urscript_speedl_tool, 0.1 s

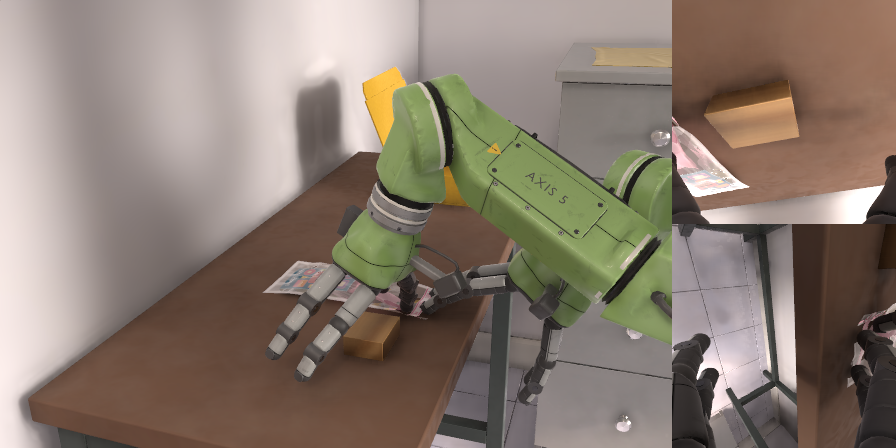R 158 429 739, -57 78 25, -71 -63 31, 126, tips 19 -75 146, 18 74 146, -18 74 146, -18 -74 147. L -4 379 676, -35 92 15, -55 -8 -83, 126, tips 18 101 127, 18 -101 130, -18 -103 128, -18 100 130. Base. Camera 1175, -1 35 94, 100 3 0

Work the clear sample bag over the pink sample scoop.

speedl(in_tool([0.000, 0.000, 0.000, 0.00, 0.00, 0.00]), a=5) # right
rq_move(16) # right
set_thumb([0.000, 0.000, 0.000]) # right
set_index([0.000, 0.000, 0.000]) # right
set_middle([0.000, 0.000, 0.000]) # right
set_ring([0.000, 0.000, 0.000]) # right
speedl(in_tool([-0.009, -0.004, 0.003, 0.00, 0.00, 0.00]), a=5) # left
rq_move(0) # left
set_thumb([0.000, 0.000, 0.000]) # left
set_index([0.000, 0.000, 0.000]) # left
set_middle([0.000, 0.000, 0.000]) # left
set_ring([0.000, 0.000, 0.000]) # left
set_base([0.000, 0.000, 0.00])
